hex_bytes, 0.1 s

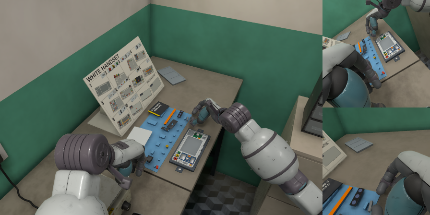R 132 764 811, -65 73 21, 32 1 95, 11, tips 24 36 133, 26 81 135, 9 54 92. L -84 632 424, 0 100 0, -45 0 -89, 30, tips 21 -33 153, 30 -83 155, 6 -83 154. Base. Camera 786, 0 66 75, 100 0 0

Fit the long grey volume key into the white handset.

80B80081C800800800E75800800800800800800800800800800800800800800800BF2800800800800800800800800800800800800
